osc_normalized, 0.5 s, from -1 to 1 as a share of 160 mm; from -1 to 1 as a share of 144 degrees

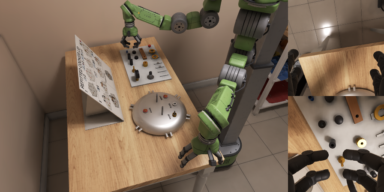R 528 -302 923, -1 1 -100, -96 29 1, 21, tips 18 -19 130, 18 19 131, -18 18 131, -18 -18 130. L 356 552 938, 0 -1 -100, 100 -8 0, 126, tips 18 74 147, 18 -74 147, -18 -74 147, -18 74 147. Base. Camera 613 937 1730, -8 -69 -72, -99 15 -3

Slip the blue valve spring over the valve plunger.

[0.184, -0.593, -0.306, 0.000, 0.000, -0.339, 0.67, 0.000, 0.000, 0.000, 0.000, 0.000, 0.000, 0.000, 0.000, 0.000, 0.000, 0.000, 0.000, 0.000, -0.002, 0.001, 0.000, 0.000, 0.000, -1.00, 0.000, 0.000, 0.000, 0.000, 0.000, 0.000, 0.000, 0.000, 0.000, 0.000, 0.000, 0.000, 0.000, 0.000, 0.000]
